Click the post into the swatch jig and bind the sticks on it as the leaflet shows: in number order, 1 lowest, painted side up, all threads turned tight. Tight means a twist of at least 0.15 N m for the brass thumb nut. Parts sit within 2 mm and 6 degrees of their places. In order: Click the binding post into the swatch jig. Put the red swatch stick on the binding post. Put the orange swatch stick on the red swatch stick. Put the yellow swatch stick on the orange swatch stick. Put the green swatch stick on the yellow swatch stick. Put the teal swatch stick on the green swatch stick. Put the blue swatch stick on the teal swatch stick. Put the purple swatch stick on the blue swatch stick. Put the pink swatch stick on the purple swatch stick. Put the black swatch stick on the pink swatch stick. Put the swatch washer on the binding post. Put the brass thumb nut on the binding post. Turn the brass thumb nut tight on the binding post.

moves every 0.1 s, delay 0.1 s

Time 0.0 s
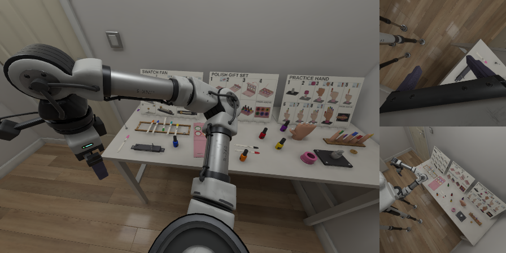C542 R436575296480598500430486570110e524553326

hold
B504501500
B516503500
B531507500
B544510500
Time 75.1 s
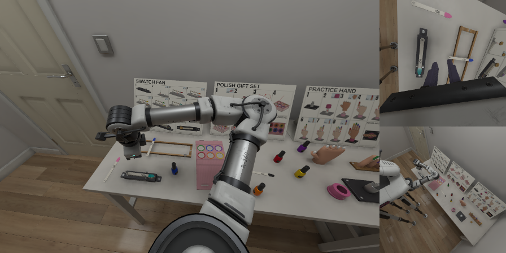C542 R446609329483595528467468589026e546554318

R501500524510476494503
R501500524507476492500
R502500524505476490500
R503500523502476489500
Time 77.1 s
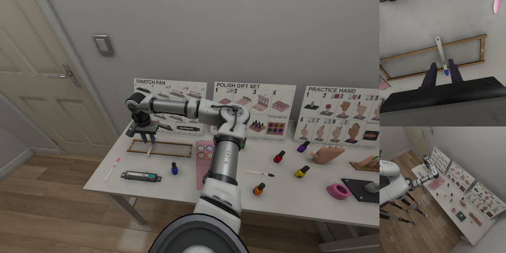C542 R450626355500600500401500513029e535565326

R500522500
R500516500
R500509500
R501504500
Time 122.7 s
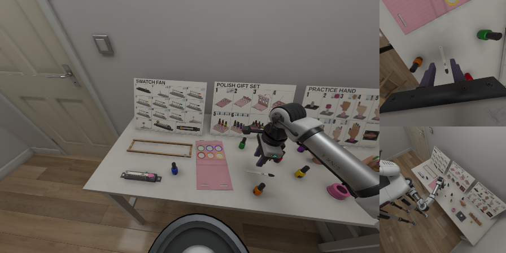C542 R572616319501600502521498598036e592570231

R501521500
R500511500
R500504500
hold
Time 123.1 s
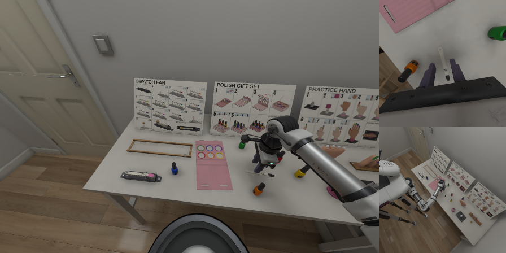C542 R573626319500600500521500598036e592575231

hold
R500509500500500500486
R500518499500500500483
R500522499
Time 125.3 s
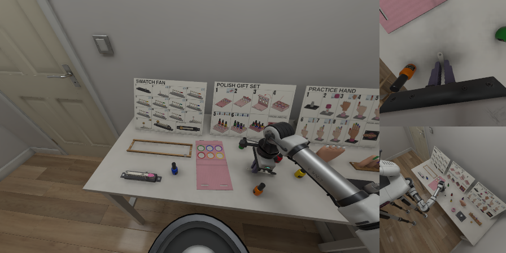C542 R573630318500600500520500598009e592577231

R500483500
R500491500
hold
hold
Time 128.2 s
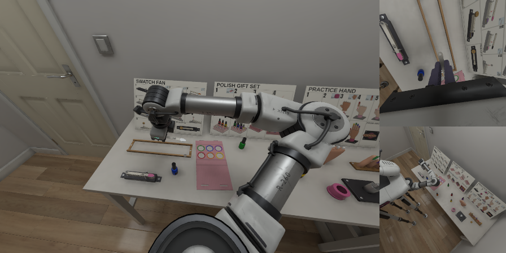C542 R471598340490594534517468593009e567547298

R458502466491498502500e466504531
R463505460488498499500e463495526
R467510459486499496500e459493524
R469520467486499493500e455498525
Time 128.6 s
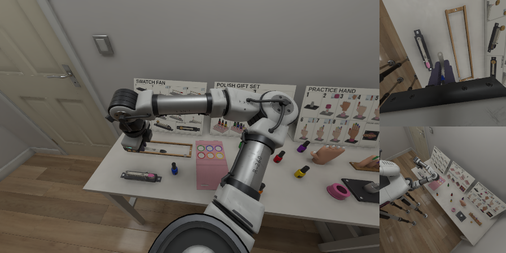C542 R453600324488597520515482597009e552548312

R470529477487499492500
R476536487490499494500
R483539494493500496500
R491533498497500498500
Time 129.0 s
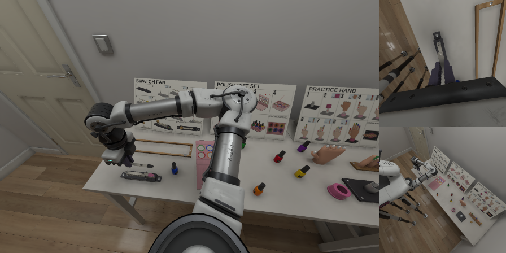C542 R441613316498600502513498599009e533549322

R497523500
R500512500500500500500
R500505500
hold
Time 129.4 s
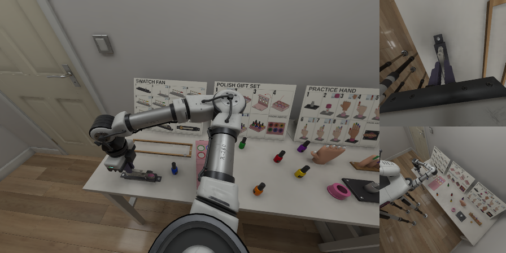C542 R440622315500600500513500599009e528554325

hold
hold
R501502500
R501504500500499500500
R500505500
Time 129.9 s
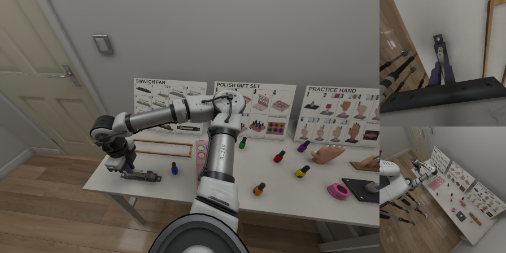C542 R440623315500600500513500599009e528554326

R500506500
R500505500
R500505500
R500504500
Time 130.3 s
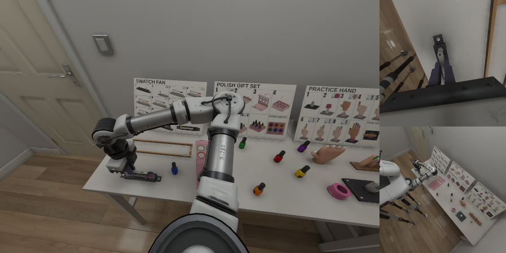C542 R440625315500600500512500599009e528555326

R500503500
R500502500
hold
hold
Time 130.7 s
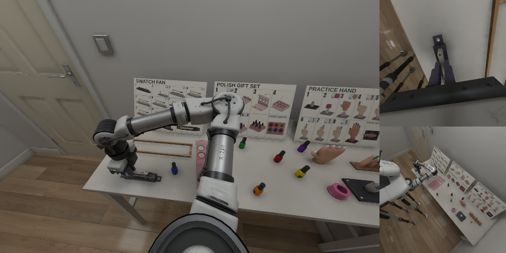C542 R440626315500600500512500599009e528556326

hold
R500502500
R500504500
R501504500
hold
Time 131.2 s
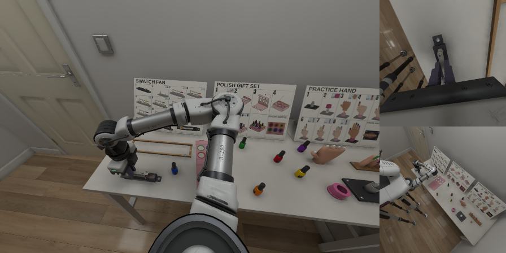C542 R440627315500600500512500599009e528556326

R500501500
hold
R500501500
R500501501
R500501500
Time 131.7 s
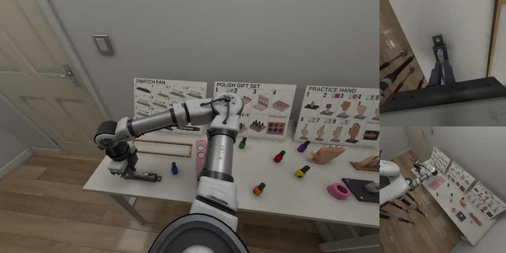C542 R440628316500600500512500599009e528557326

R500501499
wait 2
R500502500
R501502501
R501501500
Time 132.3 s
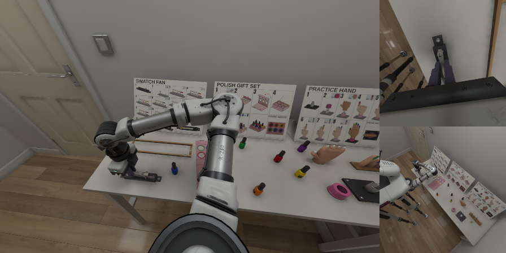C542 R440628315500600500512500599009e528557326

hold
hold
R500501500500500500510
R500501500500500500509
hold
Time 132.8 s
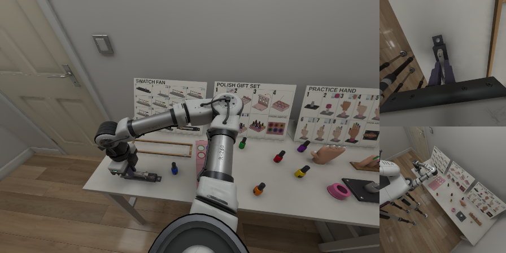C542 R440628315500600500512500599009e528557327

R500501500
hold
hold
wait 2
R500489500
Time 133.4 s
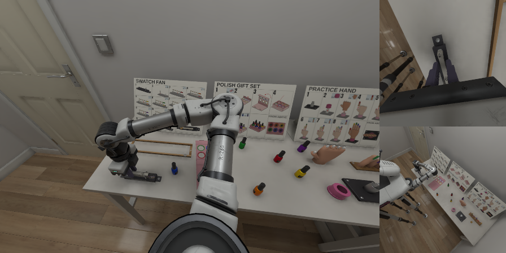C542 R440629315500600500512500599018e528557326

R501476500
R505466503502504502500
R509462506505508505500
R514466510508513507500
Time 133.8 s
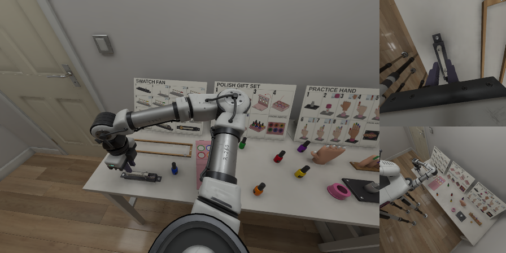C542 R441617316497600503516498599018e531552324

R519473514510518509506e535496483
R520482521510520510500e538503483
R520490526510522511512e535502481
R521495530508523510500
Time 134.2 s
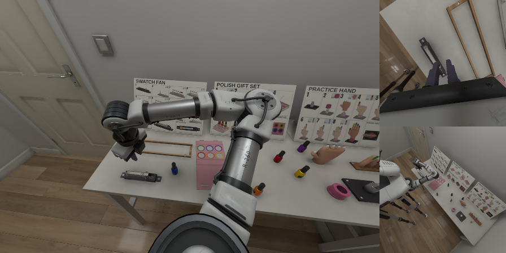C542 R449607324486597519543488589018e545549317

R523498531506524509516
R527500529504525507500
R532500524501526506506
R536500517498526505500
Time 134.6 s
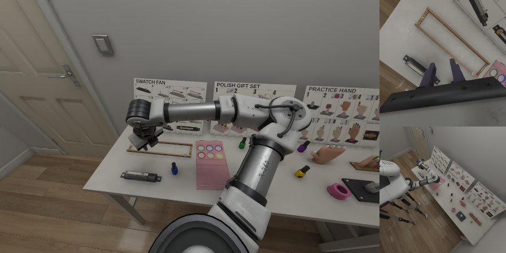C542 R461606336485593533574489566041e558550308

R539500511496526504503
R539501503494526503500
R538502498491525502500
R536504498488523500500
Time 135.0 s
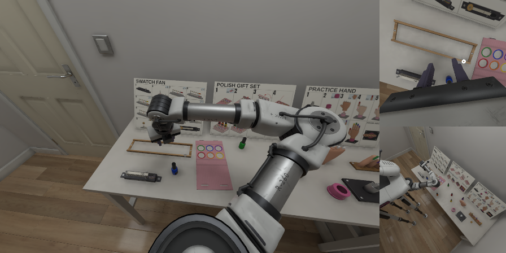C542 R478606339491595531595498533044e568551298

R533506500485522500500
R529512502484521499500
R525519505485519499500
R518526505488515499500
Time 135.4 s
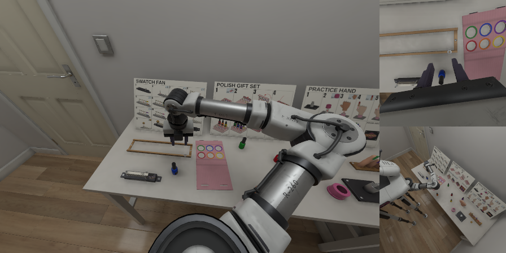C542 R491610340498599511600502500044e572551293

R512530504492510499500
R506526502496505499500e501513505
R502518501e501512504
R500510500e501506502
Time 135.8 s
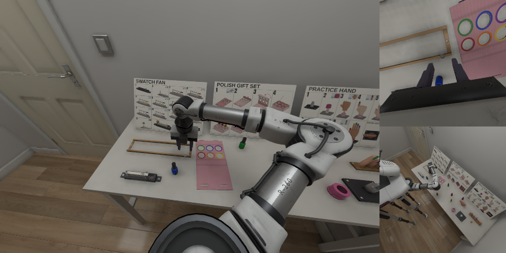C542 R496622341500600500599500487044e573556295

R500504500
R500501500
hold
hold
hold
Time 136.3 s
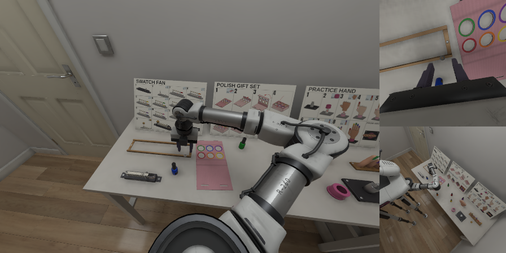C542 R496624341500600500599500487044e573558295

R500509499500500500482
R499518499500500500480
R498522500
R499521500
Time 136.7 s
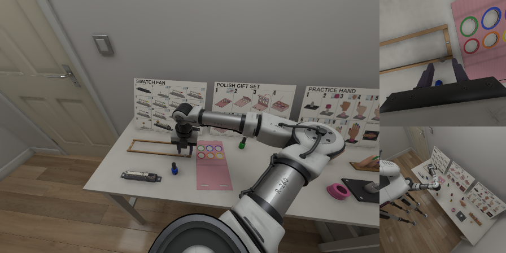C542 R496629341500600500599500487044e573560296

R500515500
R500508500
R500504500
hold
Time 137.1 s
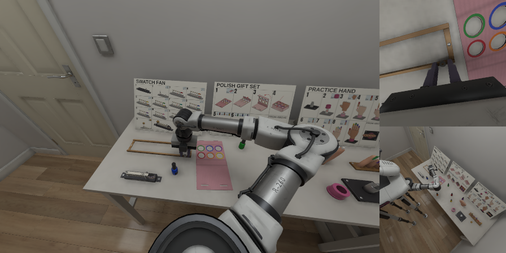C542 R496634341500600501599500487024e573563297

R500504500499500500476
hold
hold
hold
hold
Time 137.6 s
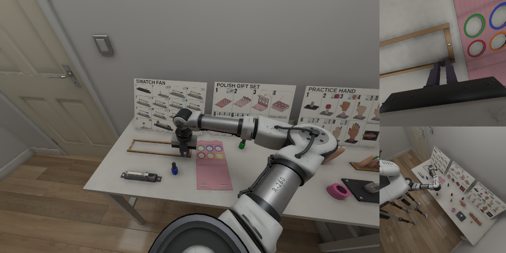C542 R496634341500600500599500487015e573563297

hold
R500501500
R500496500
R500486499
R500477500
R500475500
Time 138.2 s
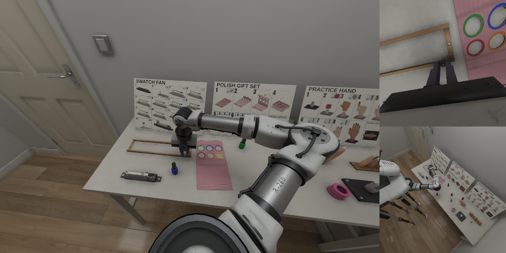C542 R496631341500600500599500487015e573561296

R501477500
R500484500
R500492500
R500498500500500500500
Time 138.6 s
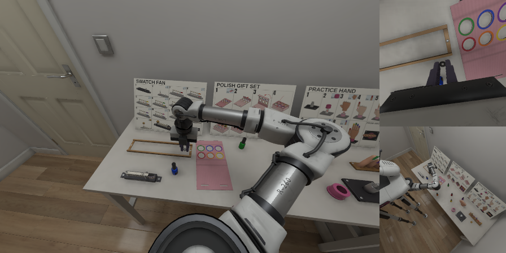C542 R496622341500600500599500487015e573557295

hold
hold
R496489499503497500500
R491477498505494500500
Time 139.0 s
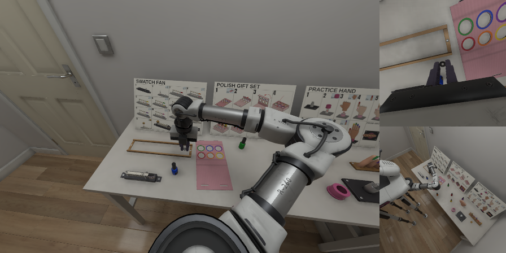C542 R496621341500600500599500487015e573556295

R485471495509489501500
R478471494513484501500
R472478495515480501500
R467486497515479501500e491498509
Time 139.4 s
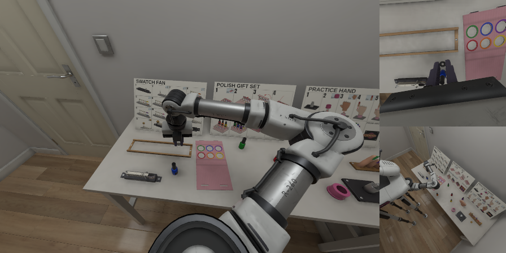C542 R488608339498599516600501507015e572551293

R463492500513477500500
R460496501511476500500
R458498498509475499500
R458500493507474498500
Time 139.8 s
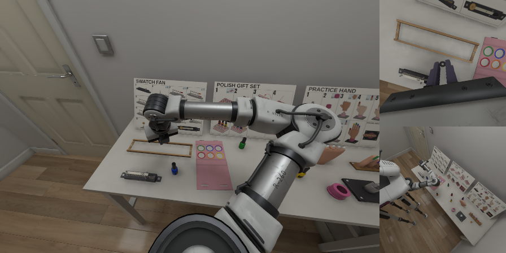C542 R471605339489594532591496541015e566550300

R460500486504474496500
R463500479501474495500
R467500474498474494500
R471501471496475492500
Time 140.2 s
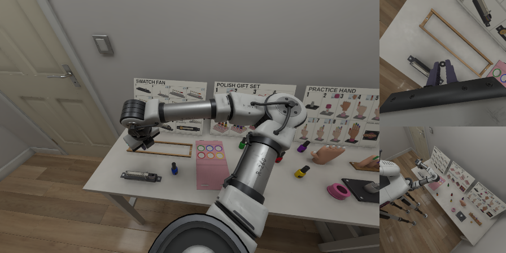C542 R454605332483594531567488573015e555548310

R473503473493476491500
R474506476491477490500
R474512480489478489500
R476518484489480489500
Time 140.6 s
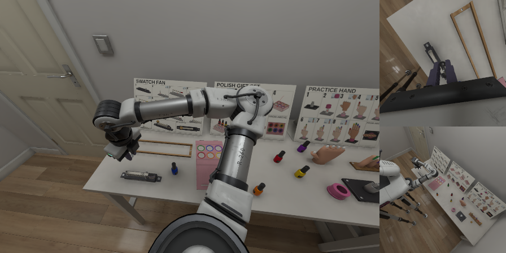C542 R442607321488598515535490593015e540548318

R481526488491484491500
R486530492494489493500
R492527496497494496500
R497519498499498499500
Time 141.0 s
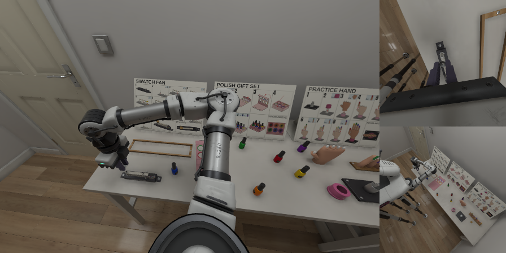C542 R434619316500600501513499599015e524553326

R500511499
R500504500
hold
hold
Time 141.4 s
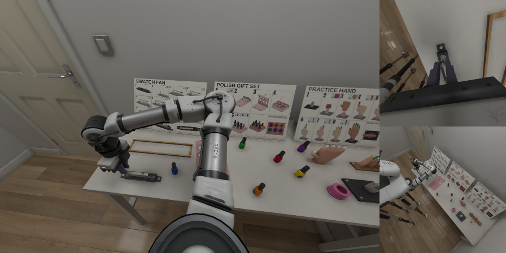C542 R433623316500600500513500599015e522556328

R500500500
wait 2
R500503500
R500505501
R500506501
R501506501e501508502
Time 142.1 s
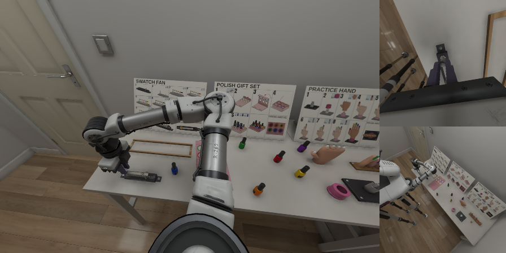C542 R433624316500600500513500599015e522556328

R501505500e501508502
R500505500e500503501
hold
hold
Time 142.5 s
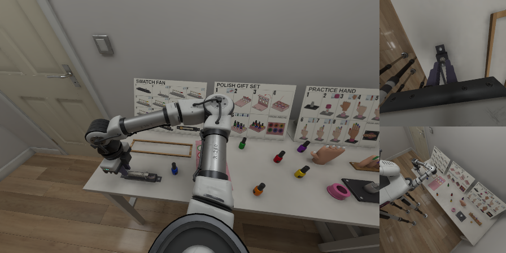C542 R434627316500600500513500599015e522558328

hold
R500502500
R500504500
R500505500
R500504500500500500510
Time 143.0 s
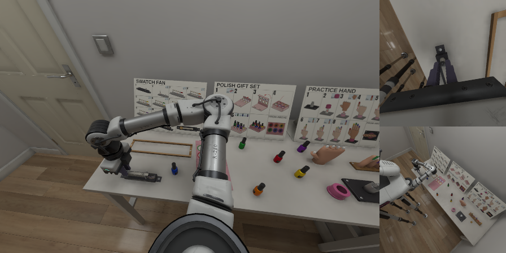C542 R434627316500600500513500599015e522559329

R500503500500500500508
hold
hold
hold
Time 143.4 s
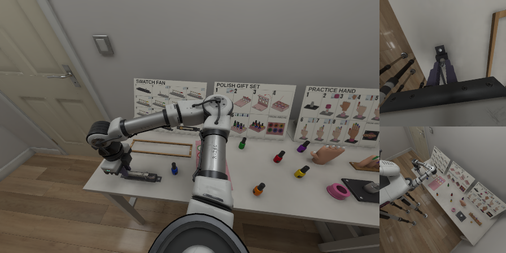C542 R433628316500600501513500599016e522559329

hold
hold
hold
R500490500
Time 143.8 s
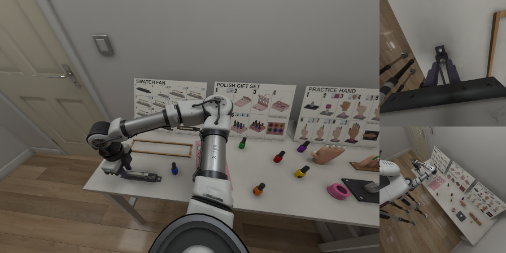C542 R434629316500600500513500599023e522559329

R500479500
R500470500
R500464500
R501461500
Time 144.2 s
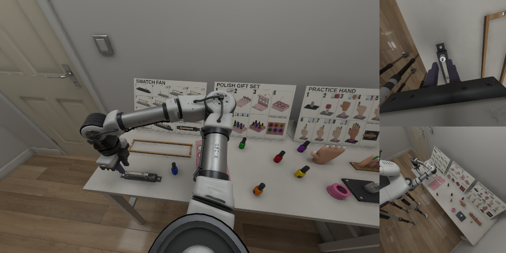C542 R433619316499600500513500599023e523556328

R500461500
R500468500
R500476500
R500487500
